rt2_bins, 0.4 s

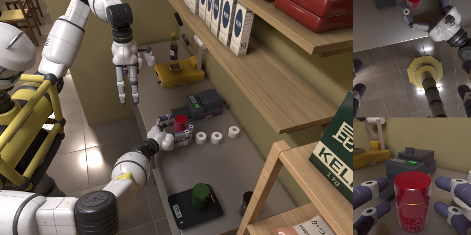R 712 364 73, 49 85 -20, 87 -50 0, 97, tips 30 -61 234, 29 61 234, -29 61 235, -29 -61 235. L 472 323 369, 0 0 -100, 20 -98 0, 202, tips 29 117 235, 29 -117 235, -29 -117 235, -29 117 235. Camera 801 -651 1123, -8 71 -70, 99 11 0

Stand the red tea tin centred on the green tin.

0 128 128 128 128 128 128 154 128 138 128 128 118 128 128 118 128 128 138 128 128 128 128 128 128 128 0 128 128 128 128 128 128 128 128 128 128 128 128
